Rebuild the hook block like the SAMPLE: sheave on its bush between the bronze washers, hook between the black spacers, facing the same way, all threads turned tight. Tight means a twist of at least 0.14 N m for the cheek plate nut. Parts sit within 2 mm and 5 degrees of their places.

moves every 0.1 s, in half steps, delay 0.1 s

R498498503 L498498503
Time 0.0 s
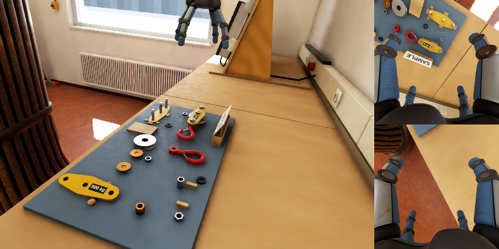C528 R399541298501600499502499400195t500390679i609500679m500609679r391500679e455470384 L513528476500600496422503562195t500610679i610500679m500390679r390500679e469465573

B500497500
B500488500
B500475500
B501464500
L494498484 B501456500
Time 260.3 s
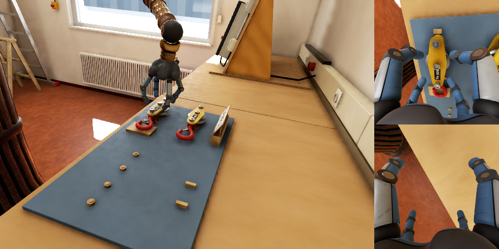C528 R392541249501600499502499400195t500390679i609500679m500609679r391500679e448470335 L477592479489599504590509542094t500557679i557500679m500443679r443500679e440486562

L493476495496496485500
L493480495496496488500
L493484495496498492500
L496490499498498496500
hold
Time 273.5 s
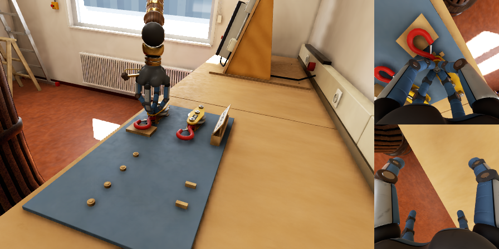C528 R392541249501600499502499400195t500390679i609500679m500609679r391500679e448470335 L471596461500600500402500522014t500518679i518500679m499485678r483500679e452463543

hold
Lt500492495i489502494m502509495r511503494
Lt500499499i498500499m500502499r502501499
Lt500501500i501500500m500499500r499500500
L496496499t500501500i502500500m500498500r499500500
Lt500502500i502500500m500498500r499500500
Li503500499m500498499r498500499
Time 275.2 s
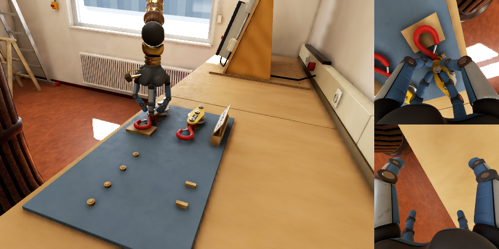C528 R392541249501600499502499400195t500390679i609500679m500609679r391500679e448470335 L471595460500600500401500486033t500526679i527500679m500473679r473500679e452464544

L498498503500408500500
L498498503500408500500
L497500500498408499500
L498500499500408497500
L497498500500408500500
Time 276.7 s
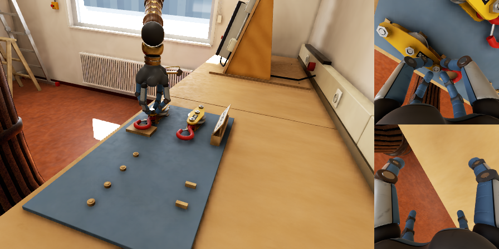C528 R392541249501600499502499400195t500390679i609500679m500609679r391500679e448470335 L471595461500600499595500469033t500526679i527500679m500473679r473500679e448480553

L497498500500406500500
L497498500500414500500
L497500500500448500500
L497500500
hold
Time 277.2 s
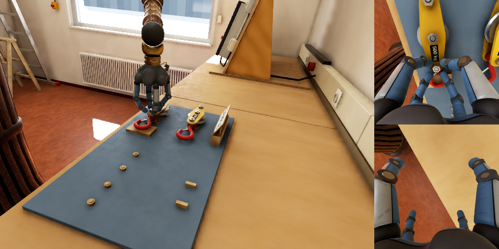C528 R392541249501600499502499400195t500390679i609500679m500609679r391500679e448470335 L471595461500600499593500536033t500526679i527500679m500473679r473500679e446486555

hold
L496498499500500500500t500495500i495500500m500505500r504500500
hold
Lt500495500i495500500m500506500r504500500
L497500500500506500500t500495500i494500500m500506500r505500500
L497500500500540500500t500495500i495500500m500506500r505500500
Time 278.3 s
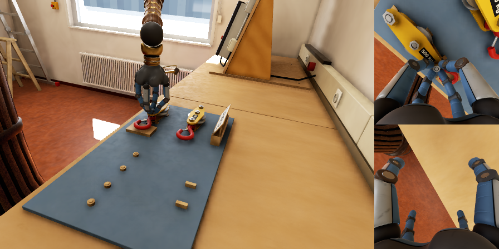C528 R392541249501600499502499400195t500390679i609500679m500609679r391500679e448470335 L470595461500600500596500471017t500521679i520498680m500484680r482500679e448480553

L498498499500594500500t500496498i492502496m500508496r506500496
L499498502500594500500t500491495i485501492m501516492r512500492
L500498500500594500500t500488494i479501489m502522489r517500489
L500498500498594499500
L500496500498594499500m503520489
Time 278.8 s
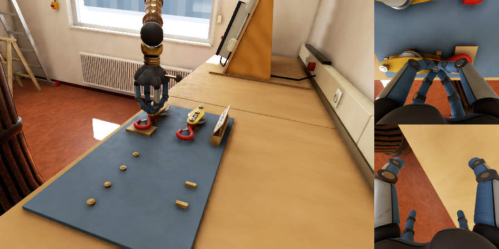C528 R392541249501600499502499400195t500390679i609500679m500609679r391500679e448470335 L470596461500600500536500407014t500518677i519499679m497484679r486500678e450474549

L500496497500594500500m504519489
L501496496500594500500m505519489r516498490
L501496496498594499500
L500496497498594499500
L498496496500594500500
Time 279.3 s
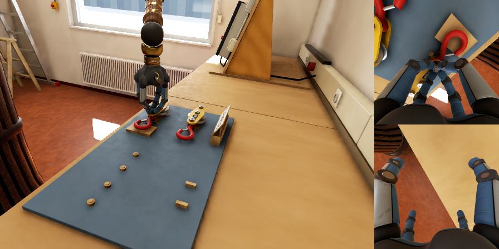C528 R392540249501600499502499400195t500390679i609500679m500609679r391500679e448470335 L471596461500600499449500414013t500518677i518499679m496485679r485501678e451468547

L499496494500594500500i482502489m507519489r516497490
L499496494500594500500
L497496493500596500500
L497496493499596502500
L496496495499594502500
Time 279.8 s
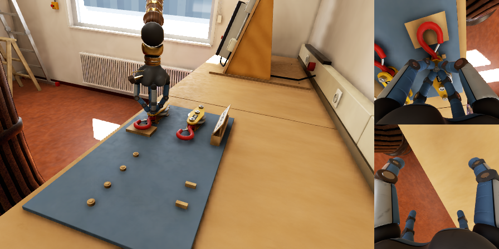C528 R392540249501600499502499400195t500390679i609500679m500609679r391500679e448470335 L471596461500600500401500487013t500518678i518499679m496485679r485501678e452463543

L495496494498594499500
L495496494498590499500i482503490m508519489
L495496494500558500500
hold
L493496495
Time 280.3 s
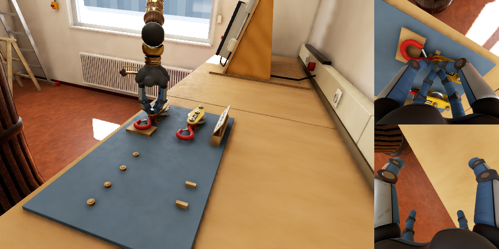C528 R392540249501600499502499400195t500390679i609500679m500609679r391500679e448470335 L471596461500600499421501562014t500518678i518500679m496485679r485501678e453460541

L493496495499500502500
Lt499490495r516496491
hold
Lt499492496i485501492m504516491r513497493
Lt500497498i494500497m503506497r505499497
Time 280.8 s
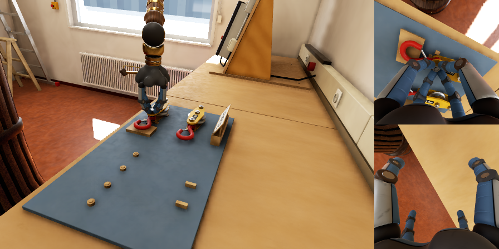C528 R392540249501600499502499400195t500390679i609500679m500609679r391500679e448470335 L471596461500600499422500563014t500518678i519500679m497485679r485501678e453460541

Lt500501500i501500500m500499500r500501500
Lt500501500m500499500r499500500
Lt500502500i502500500m501498500r499500500
Li503500500r499500499
Lt500505499i506500500m502495499r495500498
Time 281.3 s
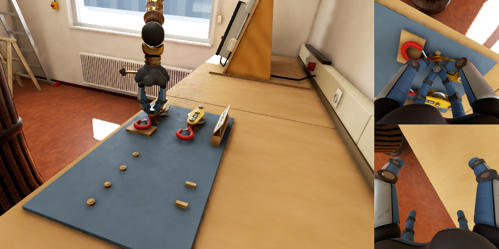C528 R392541249501600499502499400195t500390679i609500679m500609679r391500679e448470335 L471595461500600499422500563020t500521678i520500679m496482680r482501680e453460541

Lt500507500i506500500m503490499r491499499
Li505500500m503490499r491499499
Lt500502501m502494500r494499501
L499498502500494500500r498499501
L499498502500462500500
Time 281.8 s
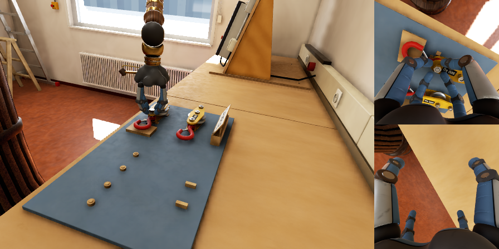C528 R392541249501600499502499400195t500390679i609500679m500609679r391500679e448470335 L471595460500600499422500562035t500527679i526500679m499472679r472500678e453460541

L496498502500426500500m501501500r501500500
L496500502500410500500
L499500502500408500500
L499498502500406500500
L497498500500406500500
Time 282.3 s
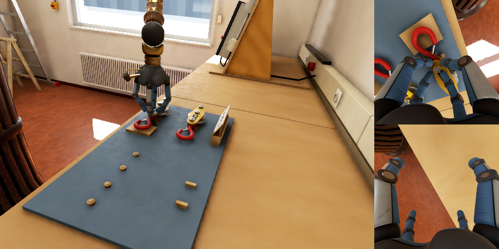C528 R392541249501600499502499400195t500390679i609500679m500609679r391500679e448470335 L471595461500600499400500494034t500527679i527500679m500473679r473500679e452463543

L497500500500406500500
L497500500500406500500
L497498500500406500500
L497498500500406500500
L497500500500406500500
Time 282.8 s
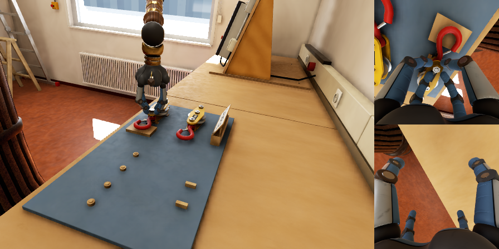C528 R392541249501600499502499400195t500390679i609500679m500609679r391500679e448470335 L471595460500600499444499417034t500527679i527500679m500473679r473500679e451467546

L497500500501406498500
L497498500501406498500
L497498500498406499500
L499498502498406499500
L497500500500406500500
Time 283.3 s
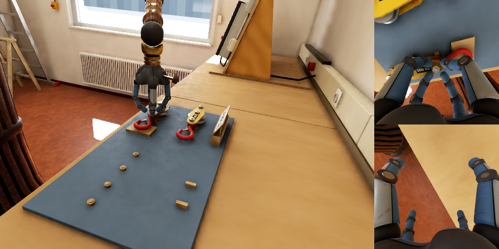C528 R392541249501600499502499400195t500390679i609500679m500609679r391500679e448470335 L471595461501600499530499405034t500527679i527500679m500473679r473500679e450472549

L497500500500406500500
L497498500500406500500
L497498500500408500500
L497500500500408500500
L497500500500406500500
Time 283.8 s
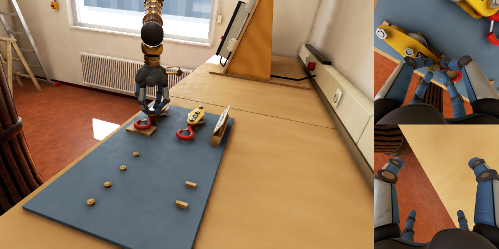C528 R392541249501600499502499400195t500390679i609500679m500609679r391500679e448470335 L471595461501600499594499465034t500527679i527500679m500473679r473500679e448479552

L497500500500406500500
L499498502500408500500
L497498500500438500500
hold
L498500499500496500500
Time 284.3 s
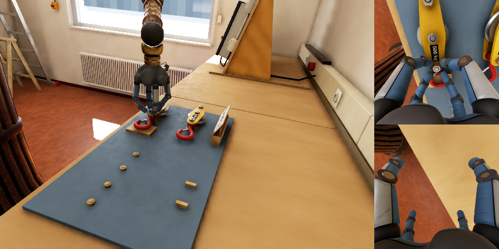C528 R392541249501600499502499400195t500390679i609500679m500609679r391500679e448470335 L471595461500600500593500536034t500527679i527500679m500473679r473500679e447485555

L498500499500500500500
Lt500498500i498500500m500501500r502500500
Lt500495500i494500500m500505500r505500500
hold
Lt500495500i494500500m500505500r505500500
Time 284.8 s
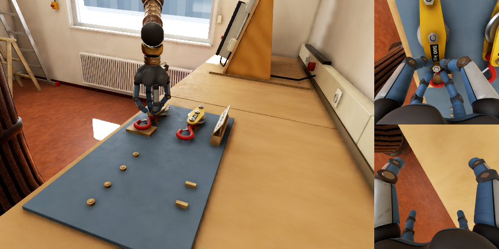C528 R392541249501600499502499400195t500390679i609500679m500609679r391500679e448470335 L471595460500600500593500536029t500524679i524500679m500475679r475500679e447485554

Lt500495500i494500500m500505500r505500500
Lt500495500i494500500m500505500r505500500
Lt500500499i494500499m500505500r505500500
Li499500499m500505500r506500500
Lt500501499m500500499r506500499
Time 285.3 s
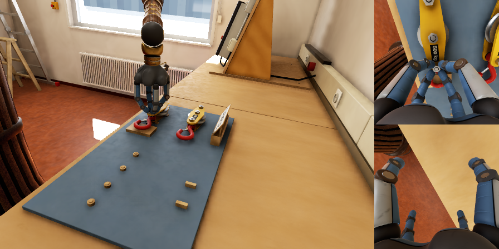C528 R392541249501600499502499400195t500390679i609500679m500609679r391500679e448470335 L471595461500600500593500536019t500520679i519500680m500481680r482500679e447485555

Li496500498m500502499r501500499
Lt500495498i489500495m500508496r506500496
Lt500491496i484500492m500514493r512500493
L497498500500502500500i484500492m500514493r513500493
L497498500500532500500
L497498500500570500500i484500492
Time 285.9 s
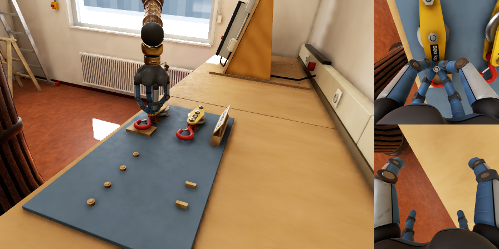C528 R392541249501600499502499400195t500390679i609500679m500609679r391500679e448470335 L471595460500600500595500533016t500519678i518500679m499483679r484501679e447485554

L499498502500590500500t500492496i483501491m501514492r514498492
L500498500500594500500t500491495i482502490m502516491r515497491
L500498500500594500500t500490494i479502488m502518489r517497489
L500498500498594499500m502518490r517497490
L500496500498594499500
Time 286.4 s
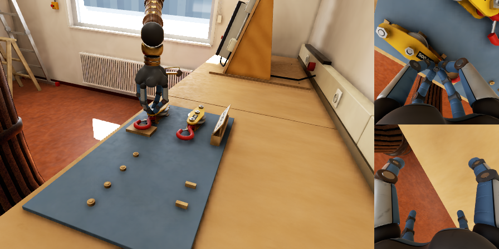C528 R392541249501600499502499400195t500390679i609500679m500609679r391500679e448470335 L470596461500600500586500450015t500518678i518499680m499483679r485501678e449479552

L498496499498592499500i480503488
L498496499500592500500
L500496497500568500500
L500496497498530499500t500491495i479504488m503518489r517496490
hold
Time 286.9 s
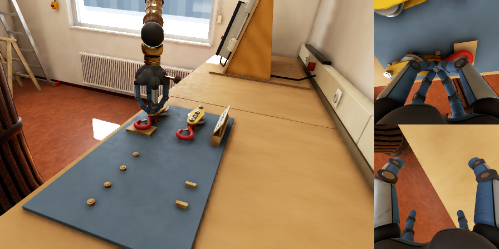C528 R392541249501600499502499400195t500390679i609500679m500609679r391500679e448470335 L471596461500600500529500404015t500518677i517498679m499483679r485501678e450473549

hold
L501496496500500500500
L501496496500506500500
L501496496498540499500
L501496496498576499500
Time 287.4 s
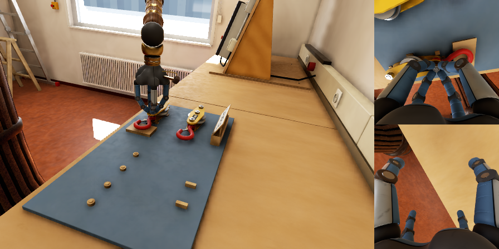C528 R392540249501600499502499400195t500390679i609500679m500609679r391500679e448470335 L471596461500600500522500402016t500518677i517499679m499483679r484500678e450473549

L499496494500592500500
L499496494500594500500
L499496494498594499500
L499496494498596499500i479504488m504519489r517496490
L499496494500596500500
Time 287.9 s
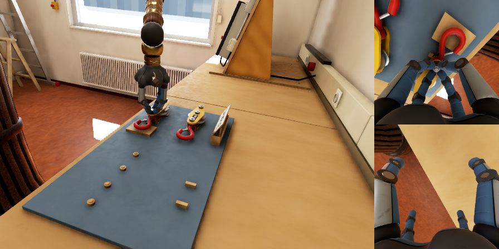C528 R392540249501600499502499400195t500390679i609500679m500609679r391500679e448470335 L471596461501600500439500421016t500518677i517499679m499483679r484500678e451468546

L497496493500594500500
L497496493500594500500
L497496493500596500500
L497496493499588502500
L496496495499554502500
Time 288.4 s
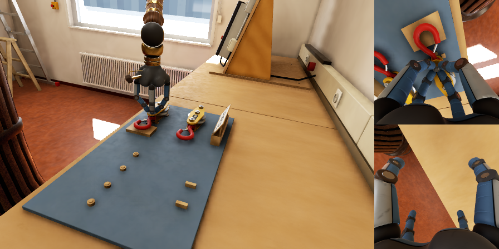C528 R392540249501600499502499400195t500390679i609500679m500609679r391500679e448470335 L471596461501600500400501499016t500518678i517499679m499483679r484500679e452463543

hold
L496496495500502500500
hold
Lt499493497i485504492m503515492r513496493
Lt500498499i495501498m501505498r505499498
L496496495498500499500t500501500i501500500m500499500r499500500
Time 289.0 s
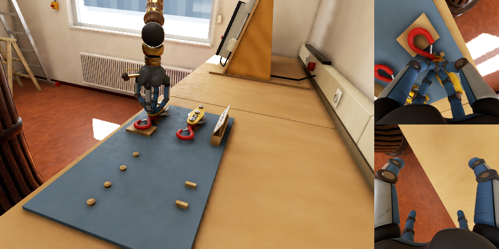C528 R392540249501600499502499400195t500390679i609500679m500609679r391500679e448470335 L471596461500600500401500515016t500519678i517499679m499483679r484500679e453462542

Li501500500m500499500
Lt500501499i502500499m500498499r499500499
L497498498t500502500i503500500m500498500r499500499
Lt500506500i508500500m500493500r495499499
Lt500507500i508500500m501492500r493499498
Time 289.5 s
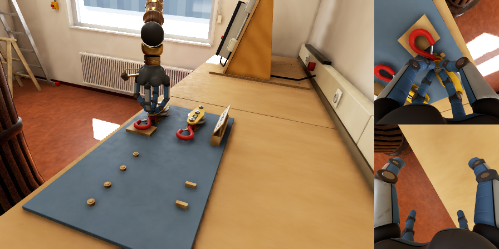C528 R392541249501600499502499400195t500390679i609500679m500609679r391500679e448470335 L471595460501600499401501516021t500521678i519499679m499481679r479501680e452462542

Lt500504501m501494500r492499499
Lr496500500
L497498500500492500500r499500501
L497498500500460500500i501501500
L499500502500426500500
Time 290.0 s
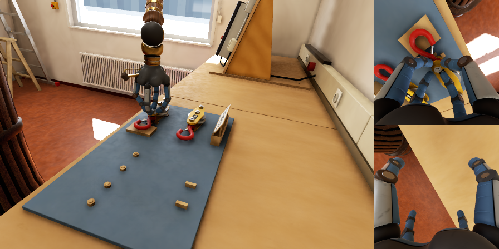C528 R392541249501600499502499400195t500390679i609500679m500609679r391500679e448470335 L471595460500600499401500513033t500527679i526499679m500474679r472500679e452462542

L499500502500412500500
L497498500500408500500
L497498500500408500500
L498500503500408500500
L499500502498408499500
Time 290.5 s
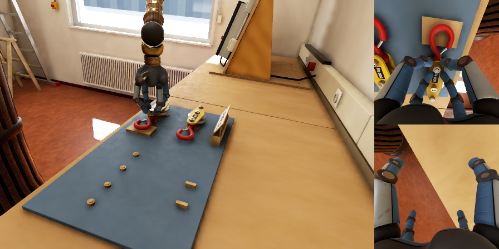C528 R392541249501600499502499400195t500390679i609500679m500609679r391500679e448470335 L471595460500600500422500437033t500527679i527500679m500474679r473500679e452466545

L497498500498406499500
L497498500500406500500
L497500500500406500500
L497500500500404500500
L497498500500404500500
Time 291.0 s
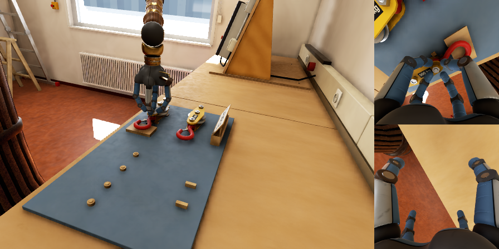C528 R392541249501600499502499400195t500390679i609500679m500609679r391500679e448470335 L471595460500600499501499400033t500527679i527500679m500474679r473500679e451471548

L497498500500404500500
L497500500500404500500
L499500502501404498500
L499500502501404498500
L497498500500404500500
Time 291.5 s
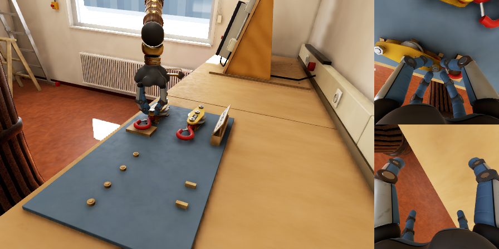C528 R392541249501600499502499400195t500390679i609500679m500609679r391500679e448470335 L471595460500600500581500441033t500527679i527500679m500474679r473500679e449477551

L497498500500404500500
L497500500500404500500
L497500500500406500500
L497498500500406500500
L497498500500406500500
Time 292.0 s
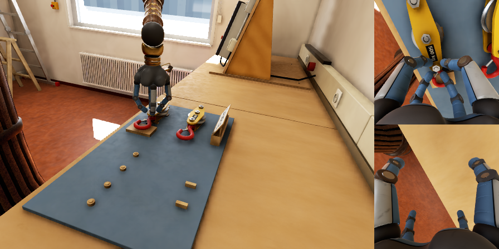C528 R392541249501600499502499400195t500390679i609500679m500609679r391500679e448470335 L471595460500600500596500529033t500527679i527500679m500474679r473500679e447485554

L497500500500432500500
L497500500
L498498499500496500500
hold
Lt500499500i499500500m500501500r501500500
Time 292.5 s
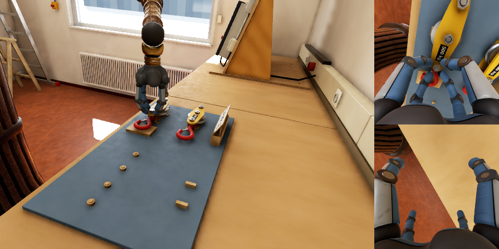C528 R392541249501600499502499400195t500390679i609500679m500609679r391500679e448470335 L471595460500600500571500570033t500527679i527500679m500474679r473500679e446489555

Lt500495500i495500500m500505500r505500500
Lt500495500
Lt500495500i495500500m500505500r506500500
Lt500495500i494500500m500506500r506500500
Lt500495500i495500500m500506500r506500500
Lt500500499i494500500m500506500r506500500
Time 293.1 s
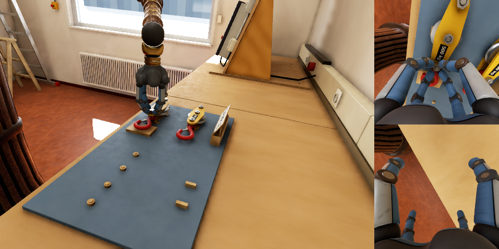C528 R392541249501600499502499400195t500390679i609500679m500609679r391500679e448470335 L471595460500600500571500570022t500521679i522500679m500479679r479500679e446489555

Li499500499m500506499r506500499
Lt500501499m500501499r504500499
Lt500493498i492500496m500506496r506500496
Lt500488496i486500493m500511493r512500493
Lt500488495i485500492m500512493r512500492
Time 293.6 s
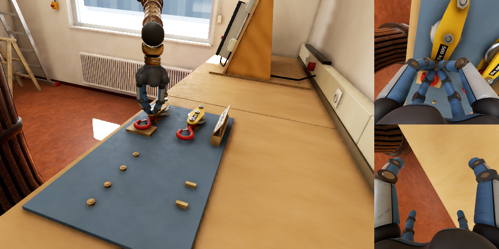C528 R392541249501600499502499400195t500390679i609500679m500609679r391500679e448470335 L471595460500600500571500570016t500520679i519500679m500484679r484500679e446489555

Lt500490495m500512494r512500493
L497498500500530500500i486501493
L497498500500570500500i486502493
L497498500498590499500t500490495i485503492m500513493r513499493
L497498500498592499500t500489494i483503491m500515492r514499492
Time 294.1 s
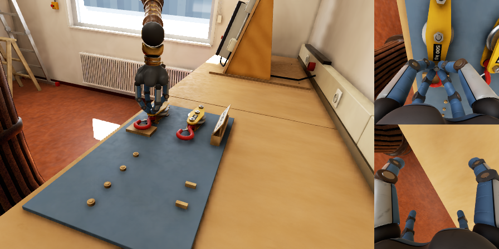C528 R392540249501600499502499400195t500390679i609500679m500609679r391500679e448470335 L471595460500600500591500542015t500518679i519499679m500484679r484500678e447487554

L500498500500592500500t500487493i481503489m500517490r516499491
L500498500500592500500
L500498500498592499500i480503489
L500498500498594499500m500518489
L501498498498594499500
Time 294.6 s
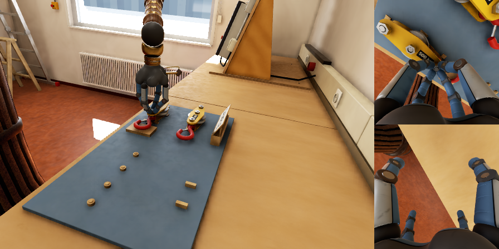C528 R392540249501600499502499400195t500390679i609500679m500609679r391500679e448470335 L470595461500600499590500456014t500518679i518498679m500484679r485500678e448480552

L501498498498592499500
L501498498498592499500i481505489r517500490
L501498496500592500500
L501498496500592500500
L501498496498592499500
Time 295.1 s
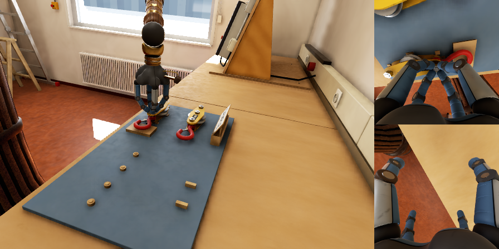C528 R392540249501600499502499400195t500390679i609500679m500609679r391500679e448470335 L470595461499600500522500402014t500517678i518498679m500483679r484499678e450474549

L501498496498592499500
L501498496498592499500
L499498494498592499500
L499498494498592499500
L499498494499594502500t500489494i481507489m502519489r517499490
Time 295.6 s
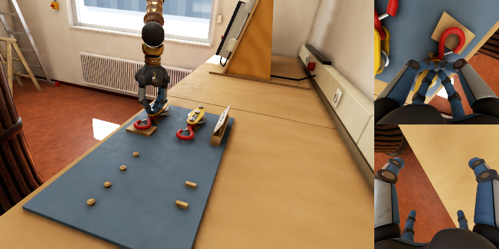C528 R392540249501600499502499400195t500390679i609500679m500609679r391500679e448470335 L471596461500600500438500421014t500517678i518498679m499483679r484500679e451469546

L497496493499594502500
L497498493498592499500
L497498493498592499500
L497496493499592502500
L497498493499592502500
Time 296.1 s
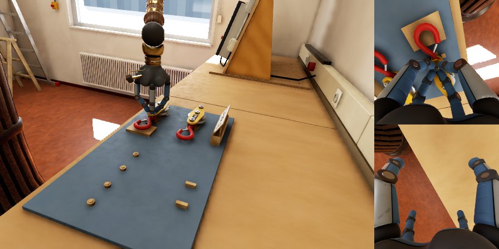C528 R392540249501600499502499400195t500390679i609500679m500609679r391500679e448470335 L471596461500600500400500499014t500518679i517499679m500484679r484500679e452464543

L495498494498592499500
L495496494498572499500
L493496495499534502500i482506490r518498490
hold
L495498497500500500500t500487493m500516491r518497489
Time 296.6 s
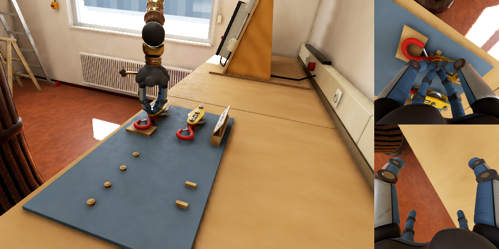C528 R392540249501600499502499400195t500390679i609500679m500609679r391500679e448470335 L471595461500600500417500555013t500518679i517500679m501485678r483500679e453461541

hold
hold
Lt500495498i495501498m499504498r507501497
Lt500506503i504497502m500497502r497502502
Lt500507503i505498502m500496502r496502502
